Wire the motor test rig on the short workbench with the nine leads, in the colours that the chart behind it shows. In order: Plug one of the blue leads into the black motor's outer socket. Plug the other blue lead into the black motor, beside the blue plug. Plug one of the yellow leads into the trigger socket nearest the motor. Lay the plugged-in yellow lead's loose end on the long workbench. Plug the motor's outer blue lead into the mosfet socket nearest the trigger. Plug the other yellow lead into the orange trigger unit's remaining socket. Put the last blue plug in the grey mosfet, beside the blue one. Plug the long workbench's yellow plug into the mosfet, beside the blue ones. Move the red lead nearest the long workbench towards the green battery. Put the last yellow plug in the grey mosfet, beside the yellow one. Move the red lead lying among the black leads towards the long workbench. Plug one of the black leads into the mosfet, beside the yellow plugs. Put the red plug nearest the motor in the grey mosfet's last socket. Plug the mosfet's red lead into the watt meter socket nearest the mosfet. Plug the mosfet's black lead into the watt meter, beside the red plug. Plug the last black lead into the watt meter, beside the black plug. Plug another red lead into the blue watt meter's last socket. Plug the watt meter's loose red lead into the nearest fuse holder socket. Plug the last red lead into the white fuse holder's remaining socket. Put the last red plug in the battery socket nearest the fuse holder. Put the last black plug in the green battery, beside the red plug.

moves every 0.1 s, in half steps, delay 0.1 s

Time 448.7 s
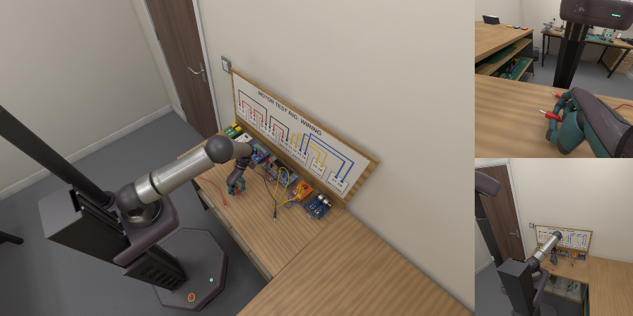C553 R486749385523590463416499446002t518534606i519558608m507545564r490542556l478542551e475638369

R514442516521418520500
R515444521518414524500
R514446525518414526500
R512448530513414527500
R511450534511414528500
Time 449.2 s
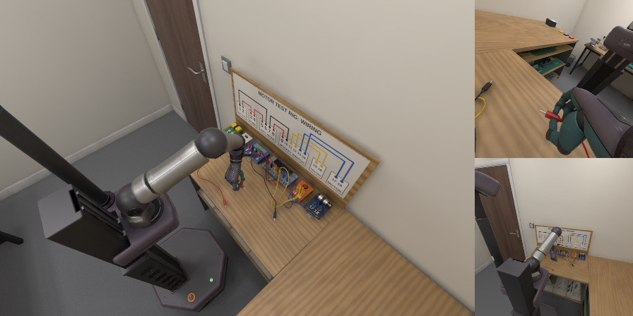C553 R489738391522597490460500408002t518535606i519558608m507545563r490543556l478542551e471625365

R510454538507414529500
R509458542502414530500
R508462546500412531500t501505498i501493496
R507466550495412532500i501494497
R507468552492412531500
